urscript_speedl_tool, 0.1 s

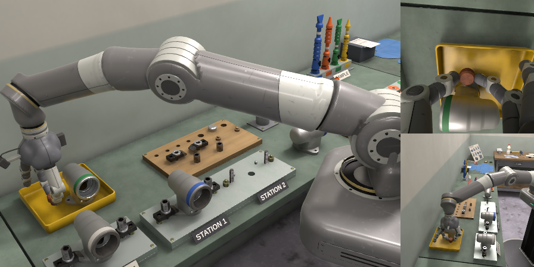R -417 676 887, 0 100 0, -64 0 77, 25, tips 0 -26 176, 30 98 175, 0 23 177, -30 98 176. Camera 1567, -2 50 86, 100 5 0

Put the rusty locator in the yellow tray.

speedl(in_tool([-0.003, 0.001, 0.054, 0.00, 0.00, 0.00]), a=5)
rq_move(238)
set_thumb([0.000, 0.000, 0.000])
set_index([0.000, 0.000, 0.000])
set_middle([0.000, 0.000, 0.000])
set_ring([0.000, 0.000, 0.000])
